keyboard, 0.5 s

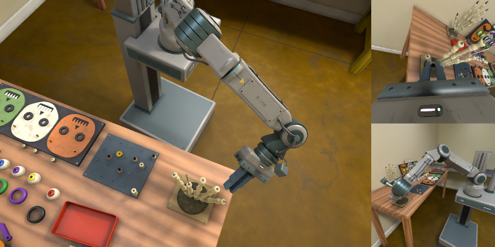R 153 727 190, -64 58 -50, -75 -59 29, 13. Base. Camera 871, 3 88 48, 100 -3 0

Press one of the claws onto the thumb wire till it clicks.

> d22 r5 s10 i1 e1 j2 x13
